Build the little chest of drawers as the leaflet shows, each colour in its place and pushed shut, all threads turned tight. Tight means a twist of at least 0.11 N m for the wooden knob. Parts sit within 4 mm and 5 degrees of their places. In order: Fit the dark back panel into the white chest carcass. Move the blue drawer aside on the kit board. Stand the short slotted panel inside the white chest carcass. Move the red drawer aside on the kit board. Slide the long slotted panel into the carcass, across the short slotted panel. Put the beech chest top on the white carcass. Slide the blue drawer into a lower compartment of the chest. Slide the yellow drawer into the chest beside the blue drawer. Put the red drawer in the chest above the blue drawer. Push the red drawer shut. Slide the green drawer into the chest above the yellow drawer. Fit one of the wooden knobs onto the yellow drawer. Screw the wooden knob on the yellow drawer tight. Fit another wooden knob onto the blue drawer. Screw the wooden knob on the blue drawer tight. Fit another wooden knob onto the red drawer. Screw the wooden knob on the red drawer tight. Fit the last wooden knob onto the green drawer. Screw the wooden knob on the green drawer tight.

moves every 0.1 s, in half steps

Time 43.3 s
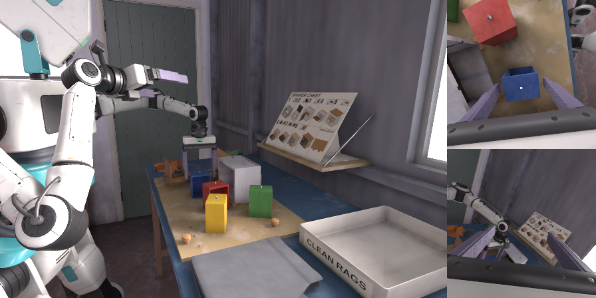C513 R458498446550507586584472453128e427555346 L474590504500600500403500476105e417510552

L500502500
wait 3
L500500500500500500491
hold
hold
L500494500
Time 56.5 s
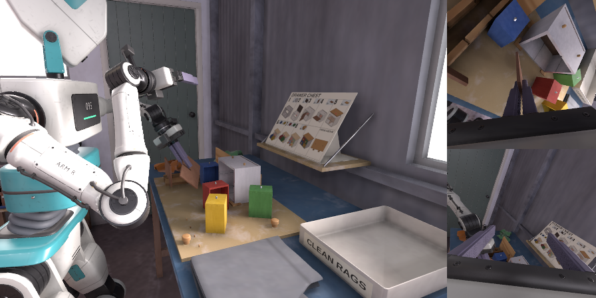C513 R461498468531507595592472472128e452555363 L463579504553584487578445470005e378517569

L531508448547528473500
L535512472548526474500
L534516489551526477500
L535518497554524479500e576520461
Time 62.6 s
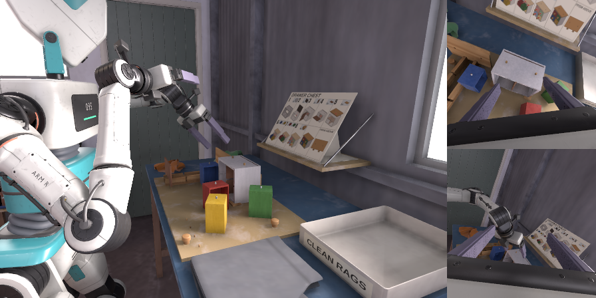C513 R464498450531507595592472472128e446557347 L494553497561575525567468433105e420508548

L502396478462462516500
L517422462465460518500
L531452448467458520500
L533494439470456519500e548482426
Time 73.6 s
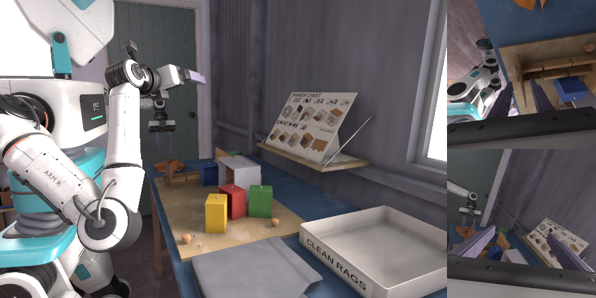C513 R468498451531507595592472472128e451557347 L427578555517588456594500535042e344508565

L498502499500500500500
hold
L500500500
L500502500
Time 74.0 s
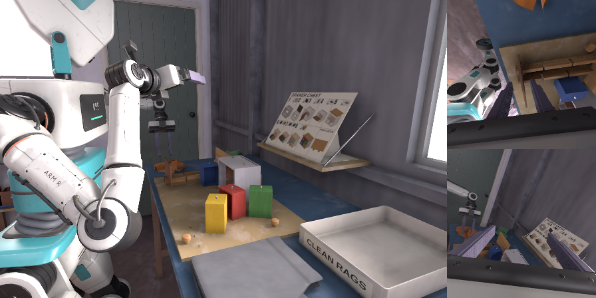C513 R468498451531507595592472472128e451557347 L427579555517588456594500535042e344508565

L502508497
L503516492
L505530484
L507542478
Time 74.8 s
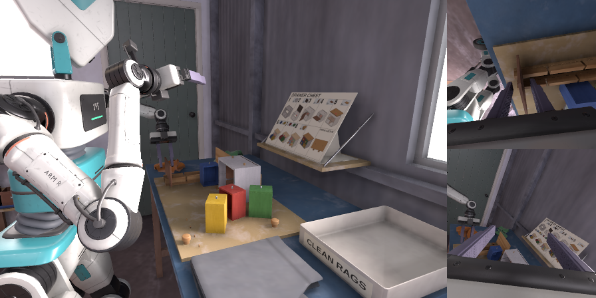C513 R469498451531507595592472472128e451557347 L429592549517588456594500535042e348509566

L501510496500498500460
L501504498500500500460
hold
L500500500
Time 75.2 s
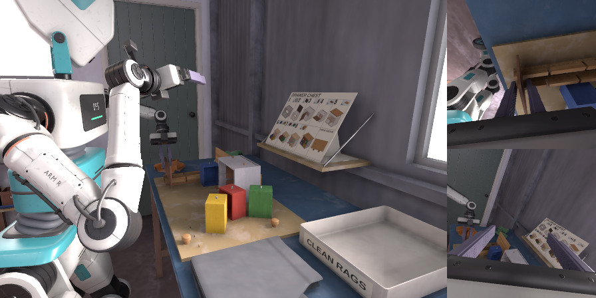C513 R468498451531507595592472472128e451557347 L430593548517588456593500536013e348509566

L500502500500500500476
hold
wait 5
Le503488500
Le507480501
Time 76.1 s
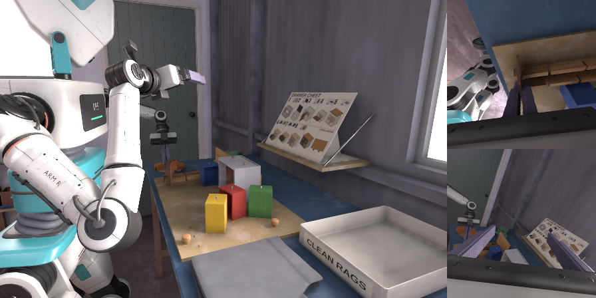C513 R468498451531507595592472472128e451557347 L430593548517588456593500536005e349508566

Le510478500
hold
Le508478499
hold
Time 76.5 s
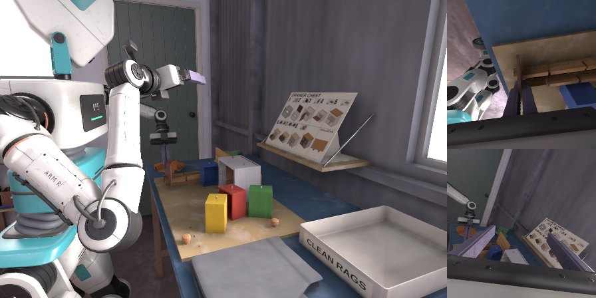C513 R468498451531507595592472472128e451557347 L430593548517588456593500536005e350504566

Le508478499
Le511474499
Le514472498
Le514476498
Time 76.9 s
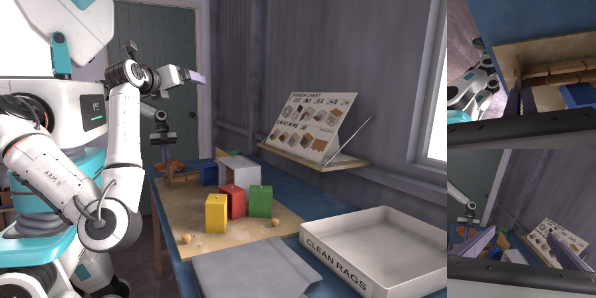C513 R468498451531507595592472472128e451557347 L430593548517588456593500536005e353499566

L500498500
L500492500
L500478500
L500464500
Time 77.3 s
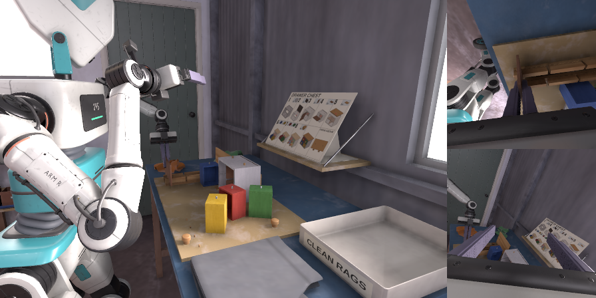C513 R468498451531507595592472472128e451557347 L430592548516588456593500536005e353496565

L507456495501500496500
L517454485500502487500e484474488
L530460468501504476500
L545472449503504464500
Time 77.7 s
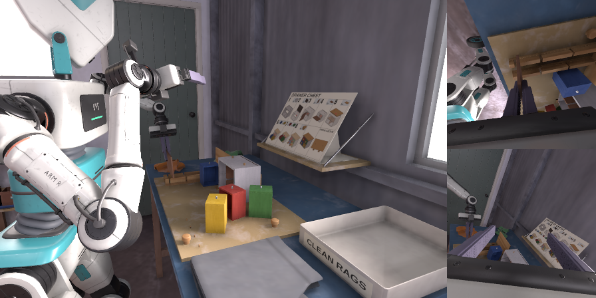C513 R469498451531507595592472472128e451557347 L433582545525587457593490534005e350491563

L555484434504504452500
L559492422506504444500
L559492414508504441500
L558492413513504441500
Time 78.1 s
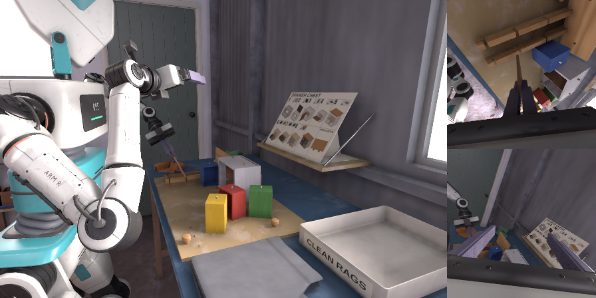C513 R468498451531507595592472472128e451557347 L446579528556573460583453530005e344492561

L554492418513502444500
L548492426511500450500e557510522
L546494432513498454500e573528530
L551504441517496452500
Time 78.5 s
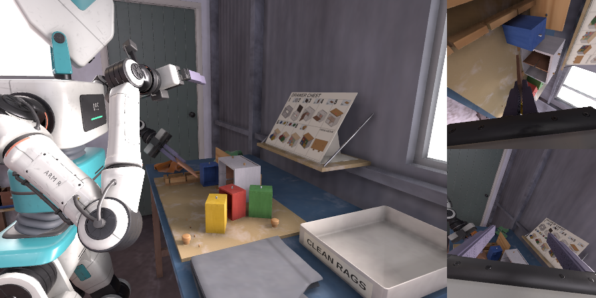C513 R469498451531507595592472472128e451557347 L457577512580550467558422523005e354496565

L560516453521492448500
L567530469523490444500
L571542484524488447500
L567544492523488454500
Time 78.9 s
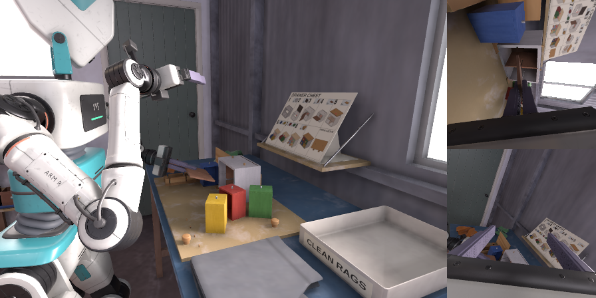C513 R468498451531507595592472472128e451557347 L470583505595523478526404512005e367532568

L562542498518488464500
L550532501511492476500
L538522504507496488500
L525510504504498495500
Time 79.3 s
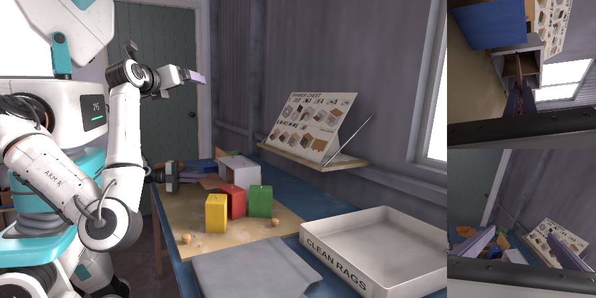C513 R469498451531507595592472472128e451557347 L483591505599501487501400500005e373552561

L513504503
L506502502
hold
hold
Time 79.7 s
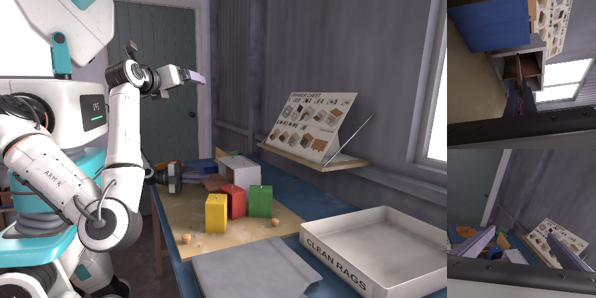C513 R469498451531507595592472472128e451557347 L485592505599501487500400500005e374553561

hold
L500498503
L503498502
L508498503500500497500
L508498503
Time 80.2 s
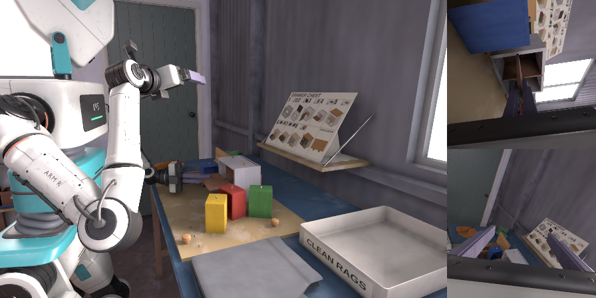C513 R468498451531507595592472472128e451557347 L486591506599500487500400500005e374553560

L508498503
L509500505
L510500503
L510500503
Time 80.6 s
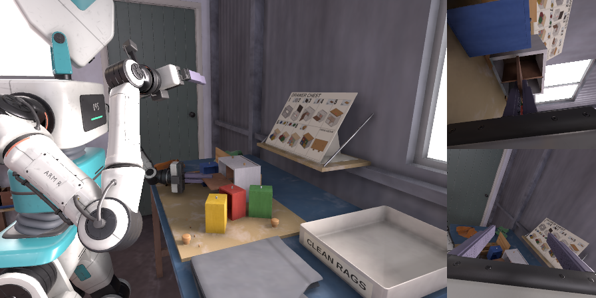C513 R468498451531507595592472472128e451557347 L488591506599500487500400500005e375553560

L508498503
hold
hold
hold
hold
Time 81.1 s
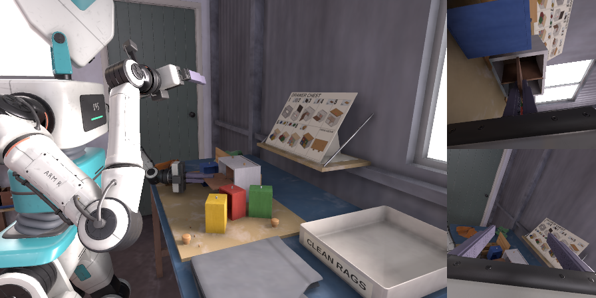C513 R469498451531507595592472472128e451557347 L489591507599500487500400500005e375553560

L509500505
L521500509
L537500514
L551500519e527504495
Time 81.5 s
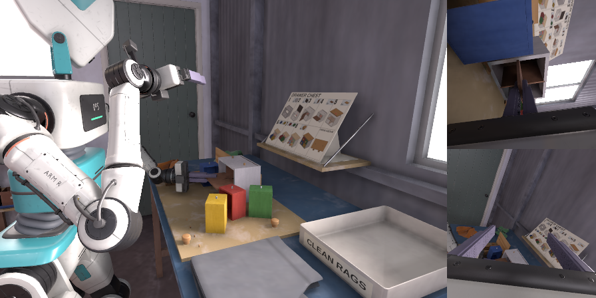C513 R468498451531507595592472472128e451557347 L493591508599499487499400500005e377554560

L557500522
L558498523
L551498519
L542500515
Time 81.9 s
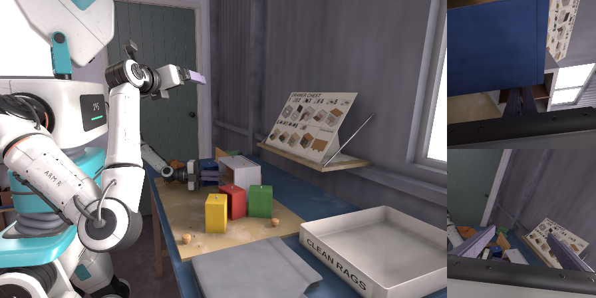C513 R469498451531507595592472472128e451557347 L504591513599500487500400500005e383556558

L525500510
L512500504500500500521
hold
L502498501
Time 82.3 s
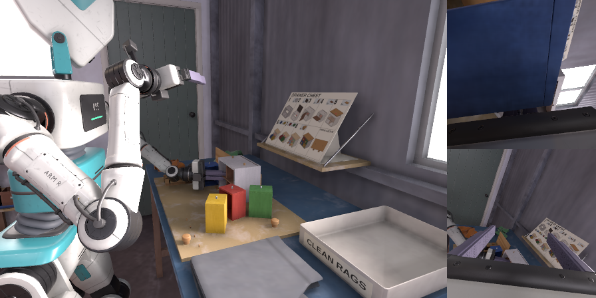C513 R468498451531507595592472472128e451557347 L509591515599500487500400500006e385556557

hold
hold
hold
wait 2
L492502497
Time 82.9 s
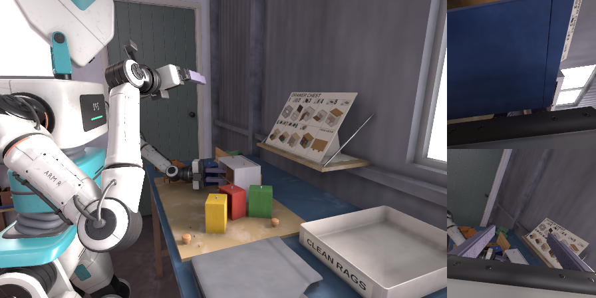C513 R469498451531507595592472472128e451557347 L509591515599499487499400500026e385556557

L482502494
L469500488
L455500483499498502500
L445498480496498502500
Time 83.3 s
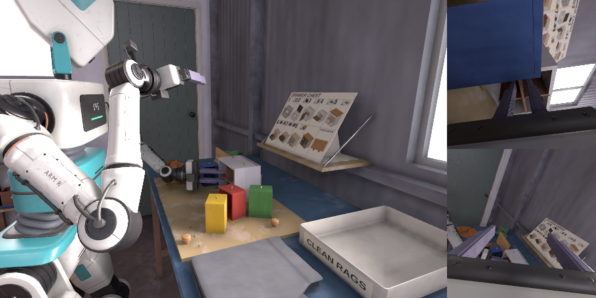C513 R469498451531507595592472472128e451557347 L503591512599500488500400500026e382556558

L442494483492500504516
L446482491481500511500
L456470501468498518500
L464458510457496522500
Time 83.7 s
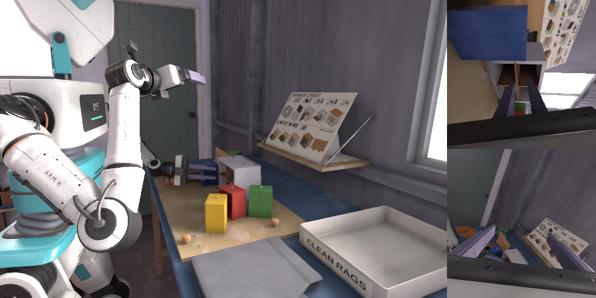C513 R468498451531507595592472472128e451557347 L491587510599506488508401515027e375548563

L468454515449494526500
L471450518447490529500
L472448519445488531500
L471448518447486529500
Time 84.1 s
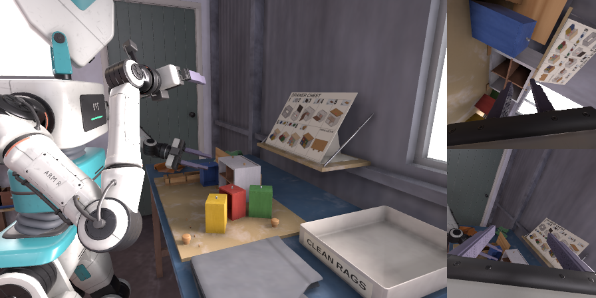C513 R469498451531507595592472472128e451557347 L483575514596525489527423558042e369531569

L471452518451486527500
L480468512465490518500
L492484507483494509500
L496492505491496505500
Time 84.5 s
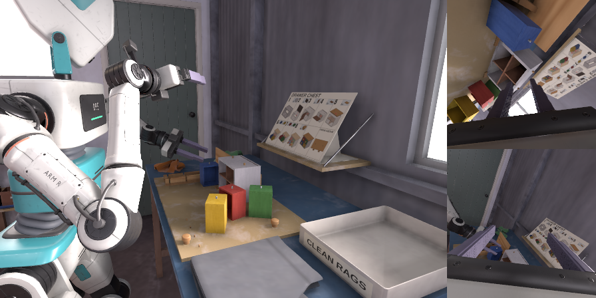C513 R468498451531507595592472472128e451557347 L479569516593535489530442575042e364517570

L495494509492494504500
Re500500500 L494492511492494504500e500472500
L495492503492496504500e508464499
L494494501491498505500e514452498
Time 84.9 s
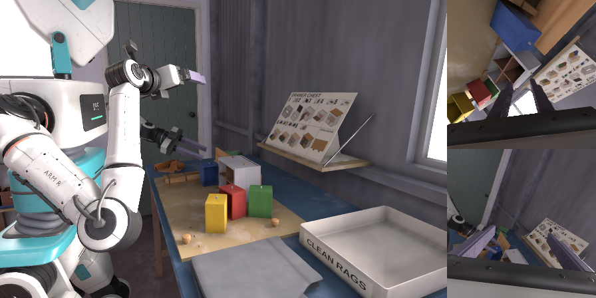C513 R468498451531507595592472472128e451557347 L478567518592537490529448580042e364512570

L496490502491498505500e512448497
L497490500491498505500e515452494
L496492499491496505500e511458496
L494492501491496505500e508464493
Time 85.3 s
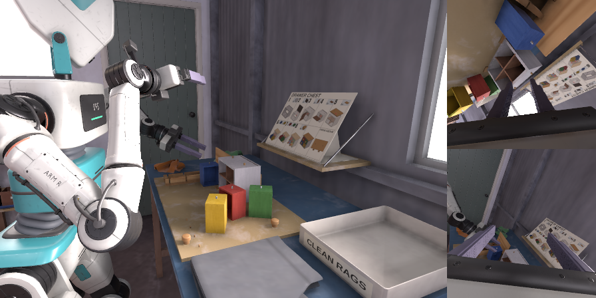C513 R469498451531507595592472472128e451557347 L477565518591540490530455584042e367502569

L493490509487494507500e504446488
L486484525472486516500e506398469
L481482541457476525500e500372452
L481488554452470529500e490392449
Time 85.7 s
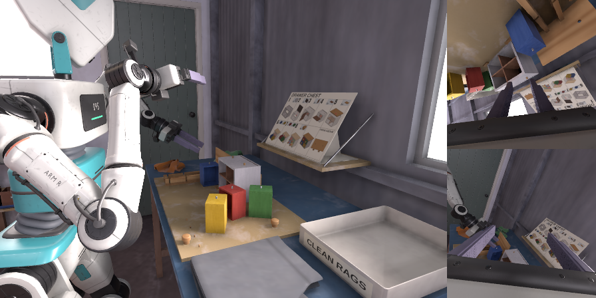C513 R469498451531507595592472472128e451557347 L474562524586550490522481596042e368482562

L483500563452468529500e483426456
L485504567454466530500e486446463
L485506567457464529500e491458470
L484504566458462528500
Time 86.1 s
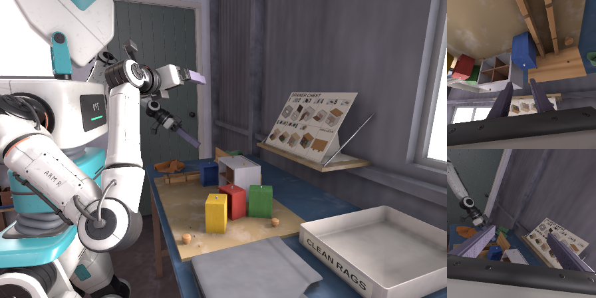C513 R468498451531507595592472472128e451557347 L470563539576565492496517598042e365469554

L484504566459460529500
L485506567461458528500
L485506567463456527500
L483506568465454528500
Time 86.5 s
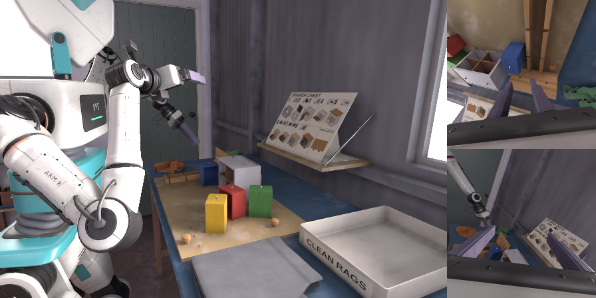C513 R468498451531507595592472472128e451557347 L466564554563577493460540582042e367464550

L484504566466454527500e518494496
L484504566470452525500e518502504
L483504568472450526500e522504504
L483504568473448527500e527508508
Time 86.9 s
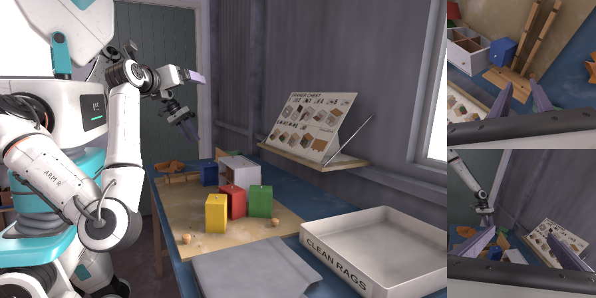C513 R468498451531507595592472472128e451557347 L462565569549587495426545550042e371463550

L485504567476448527500e527512511
L485504567479446524500e529516512
L483504568481444524500e526522515
L483502568483444525500e529526518
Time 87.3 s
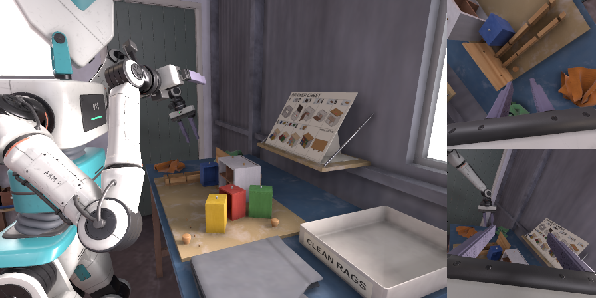C513 R468498451531507595592472472128e451557347 L459565584533594497406533508042e377467553

L483502568486444525500e531530519
L481504566489442524500e531534519
L479502565491442524500e534538519
L477500566494442523500e535538517
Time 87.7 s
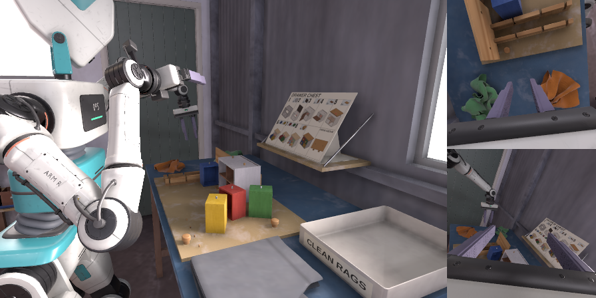C513 R468498451531507595592472472128e451557347 L455566597518598498406516469042e384475558

L475502564496444522500e536542516
L476502557498448519500e541536509
L480500548500456516500e539528502
L487498533501472511500e529522502
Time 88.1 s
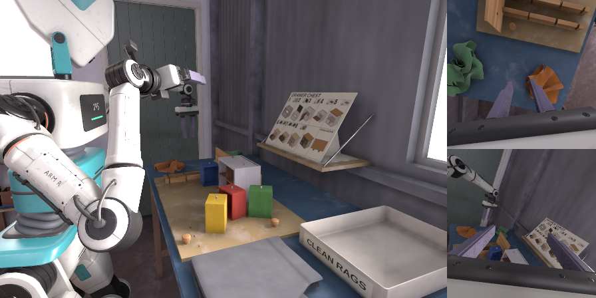C513 R469498451531507595592472472128e451557347 L449566609503600500424502435042e393483560

L492500519501484506500e516516502
Le506508502
hold
hold
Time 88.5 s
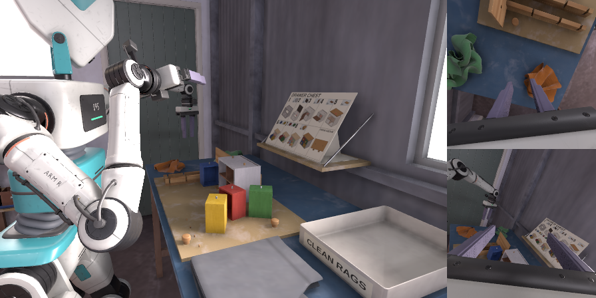C513 R468498451531507595592472472128e451557347 L448566612500600500429500429042e395486560

L500500500502500501500
hold
L500500500500500500500
B499500498
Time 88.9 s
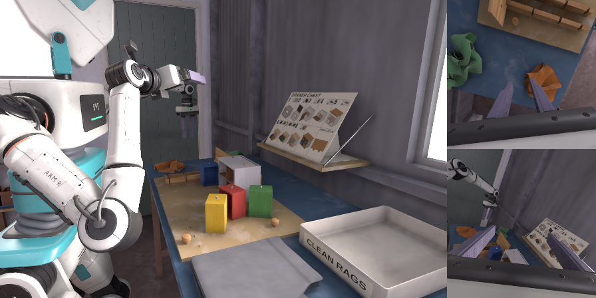C513 R469498451531507595592472472128e451557347 L448566612500600500429500429042e395485560

B497500489
B492500474
R500500497 L501498498 B488500458
L502498497 B484501446
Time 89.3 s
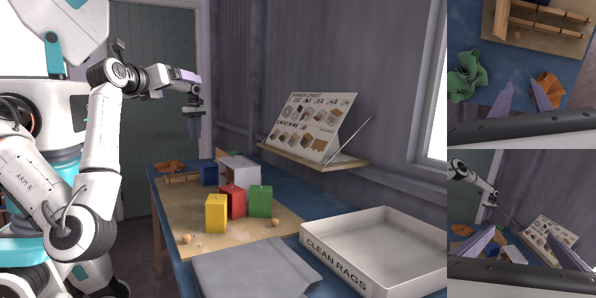C513 R466498441540507591589472463128e441557341 L461566603500600500423500436042e401485558

R500500497 B481501437
B480501433
B480501433
B482502437
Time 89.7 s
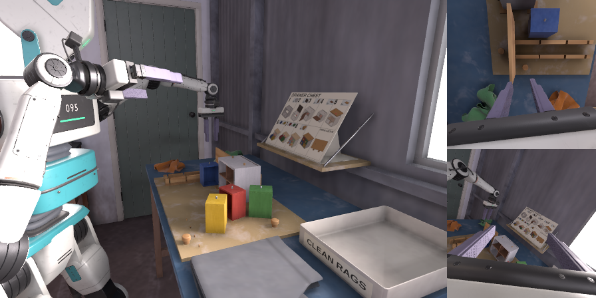C513 R457498420558507581579472446128e413557328 L486566580500600500411500454042e418485548

B484501444
B487501456
B491500471
L500500503 B496500487
